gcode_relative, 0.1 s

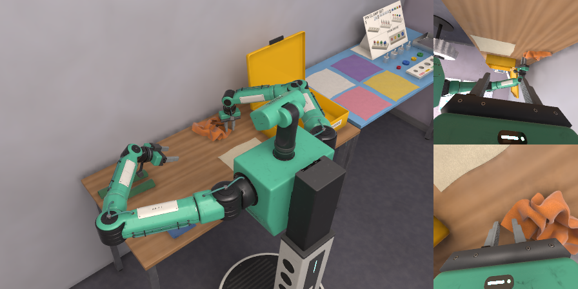R 704 -273 24, -1 -1 -100, 34 94 -1, 28. L 519 211 254, 1 -87 -49, 100 1 1, 70. Base. Camera -674 847 1519, 59 -44 -67, -61 -79 -1

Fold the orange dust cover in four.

T1 G91 G1 X-0.2 Y-0.7 Z-1.2
